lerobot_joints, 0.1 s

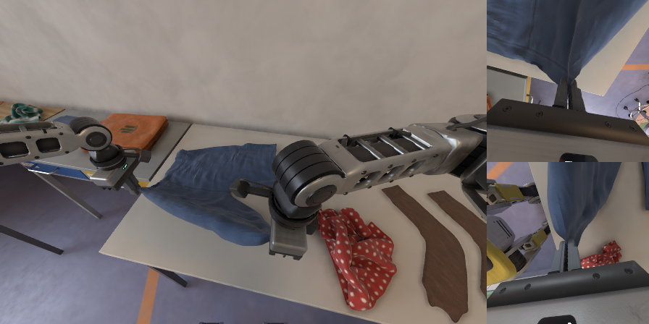R joints 80 30 -89 137 81 -94 28, 248 -71 987, 0 0 -100, 98 -17 0, 4. L joints 95 65 -115 103 88 -69 -59, 418 332 917, 0 -1 -100, -99 12 0, 5. Torso joints 471. Base. Head 0 46. Camera 121 0 1345, 70 0 -72, 0 -100 0
{"right_j1.pos": 80.1, "right_j2.pos": 29.5, "right_j3.pos": -88.5, "right_j4.pos": 137.4, "right_j5.pos": 81.3, "right_j6.pos": -94.0, "right_j7.pos": 27.5, "right_grip.pos": 3, "left_j1.pos": 95.2, "left_j2.pos": 64.7, "left_j3.pos": -115.5, "left_j4.pos": 102.8, "left_j5.pos": 88.0, "left_j6.pos": -69.1, "left_j7.pos": -58.8, "left_grip.pos": 4, "t1.pos": 470.5, "forward.pos": 0.0, "left.pos": 0.0, "turn_left.pos": 0.0, "pan.pos": 0.1, "tilt.pos": 45.9}

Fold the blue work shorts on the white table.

{"right_j1.pos": 80.0, "right_j2.pos": 30.3, "right_j3.pos": -88.5, "right_j4.pos": 137.8, "right_j5.pos": 81.9, "right_j6.pos": -94.3, "right_j7.pos": 28.2, "right_grip.pos": 0, "left_j1.pos": 94.8, "left_j2.pos": 62.8, "left_j3.pos": -115.0, "left_j4.pos": 101.9, "left_j5.pos": 88.3, "left_j6.pos": -69.1, "left_j7.pos": -59.0, "left_grip.pos": 2, "t1.pos": 470.6, "forward.pos": 0.0, "left.pos": 0.0, "turn_left.pos": 0.5, "pan.pos": 0.0, "tilt.pos": 45.9}
